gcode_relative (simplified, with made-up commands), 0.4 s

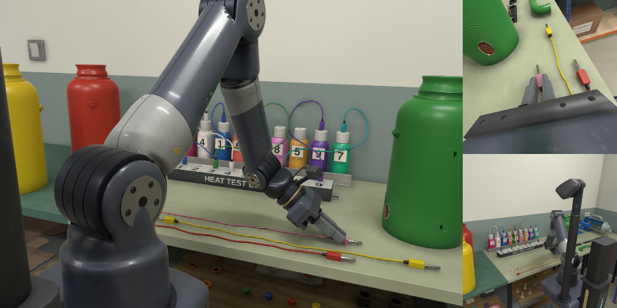R 438 -293 16, 1 -81 -59, -100 -2 0, 12. Base. Camera -308 -289 375, 92 31 -25, 32 -95 2

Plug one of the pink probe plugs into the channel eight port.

G91 G1 X0.4 Y-0.2 Z5.9 A0.0 B0.0 C0.0 S0.0
